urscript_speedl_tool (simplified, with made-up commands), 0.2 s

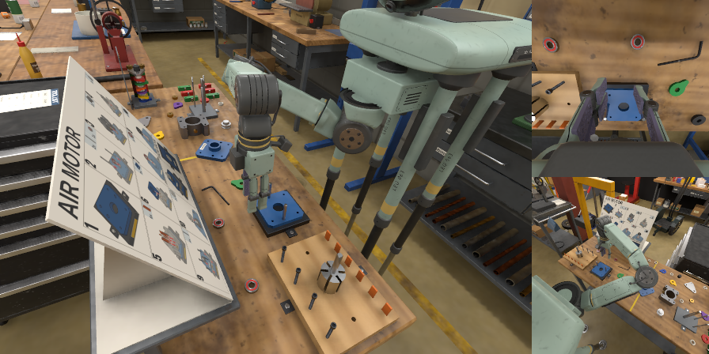R -2 441 457, 1 100 0, -45 1 89, 44. Base. Camera 524, 4 64 77, 100 -7 0

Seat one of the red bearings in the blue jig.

speedl(in_tool([0.197, 0.091, 0.061, 0.00, 0.00, 0.00]), a=5)
rq_move(162)
set_base([0.000, 0.000, 0.00])
